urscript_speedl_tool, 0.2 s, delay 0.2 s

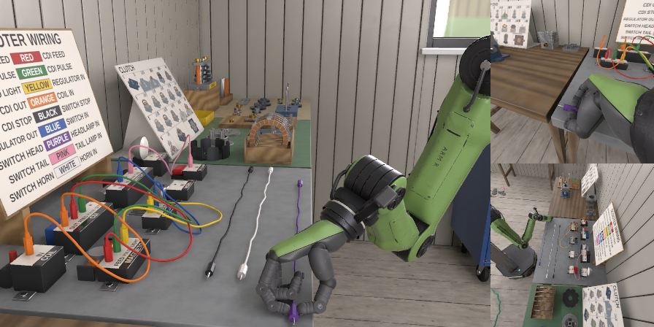R 60 361 519, -11 84 -53, -99 -6 10, 1, tips 19 34 105, 19 56 108, 6 44 71, -10 40 62. Base. Camera 358, 0 28 96, 100 0 0

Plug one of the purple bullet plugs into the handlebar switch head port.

speedl(in_tool([0.039, 0.006, -0.070, -0.06, -0.01, 0.03]), a=5)
rq_move(255)
set_thumb([0.000, -0.024, 0.012])
set_index([-0.005, 0.017, 0.014])
set_middle([0.000, 0.000, -0.014])
set_ring([0.000, 0.005, -0.015])
set_base([0.000, 0.000, 0.00])
